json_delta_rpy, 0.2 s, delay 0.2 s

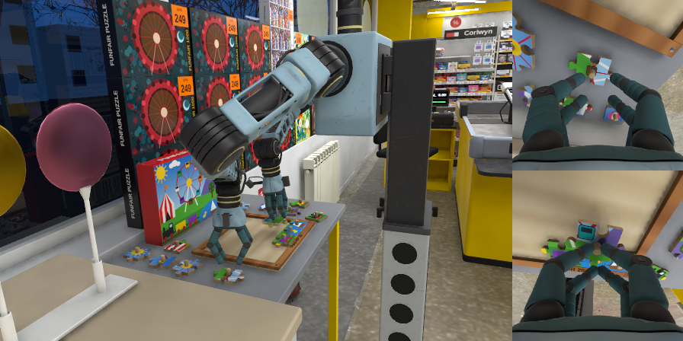R 287 -62 71, -14 -3 -99, 18 -98 0, 7, tips 19 -12 130, 19 11 131, -19 6 130, -19 -5 130. L 299 243 64, -4 13 -99, -95 -32 0, 32, tips 19 24 131, 19 -24 131, -19 -23 131, -19 24 131. Base. Camera -156 1012 518, 42 -87 -25, -90 -42 -5

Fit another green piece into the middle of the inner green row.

{"right": {"position": {"x": 0.1, "y": -0.1, "z": -0.4}, "grip": 0.00}, "left": {"position": {"x": -0.5, "y": 0.4, "z": -2.5}}}
